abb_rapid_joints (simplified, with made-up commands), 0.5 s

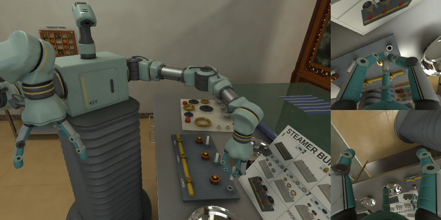R joints 108 56 -75 122 -118 140 108, 367 -266 316, 0 0 -100, 0 100 0, 142, tips 0 -82 147, 71 41 147, -71 41 147. L joints 93 25 -102 57 -112 98 -30, 639 222 111, 0 0 -100, 85 -53 0, 7, tips 0 12 146, 10 -5 146, -10 -5 146. Torso joints 351. Base. Camera 853 -349 641, -64 62 -45, 69 72 2
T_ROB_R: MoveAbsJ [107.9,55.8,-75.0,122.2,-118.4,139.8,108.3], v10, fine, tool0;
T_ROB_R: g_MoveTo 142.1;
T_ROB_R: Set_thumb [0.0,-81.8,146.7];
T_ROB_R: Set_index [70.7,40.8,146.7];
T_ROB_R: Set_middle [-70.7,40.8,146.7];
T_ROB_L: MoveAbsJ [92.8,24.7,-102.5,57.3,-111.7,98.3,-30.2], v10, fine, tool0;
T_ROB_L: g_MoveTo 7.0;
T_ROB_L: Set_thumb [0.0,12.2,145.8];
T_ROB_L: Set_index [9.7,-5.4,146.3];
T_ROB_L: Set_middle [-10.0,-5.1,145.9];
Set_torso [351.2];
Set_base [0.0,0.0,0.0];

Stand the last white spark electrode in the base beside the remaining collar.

T_ROB_R: MoveAbsJ [107.8,55.9,-75.0,122.3,-118.3,139.7,108.3], v10, fine, tool0;
T_ROB_L: MoveAbsJ [91.1,22.1,-102.2,54.1,-111.8,96.8,-30.0], v50, fine, tool0;
T_ROB_L: g_MoveTo 0.0;
T_ROB_L: Set_thumb [0.0,4.6,142.0];
T_ROB_L: Set_index [-0.8,0.4,140.6];
T_ROB_L: Set_middle [-0.5,-0.3,140.5];
Set_base [0.1,-0.2,0.0];
